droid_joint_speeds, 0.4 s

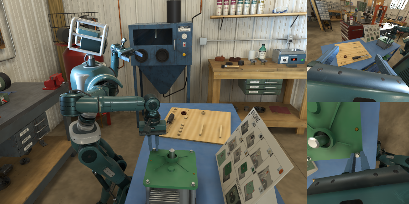R joints 72 131 -76 120 -80 84 103, 167 -550 137, 1 -1 -100, -92 38 -1, 16. L joints 43 42 14 133 -75 85 -4, 346 173 391, 41 -88 -24, -91 -39 -12, 110. Torso joints 392. Base. Camera -145 -1331 682, 35 86 -37, 92 -39 -4

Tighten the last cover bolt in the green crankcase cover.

[0.13, -0.02, -0.05, 0.00, -0.05, 0.09, -2.01, 0.86, 0.00, 0.00, 0.00, 0.00, 0.00, 0.00, 0.00, 0.00, 0.001, 0.000, 0.000, 0.000]
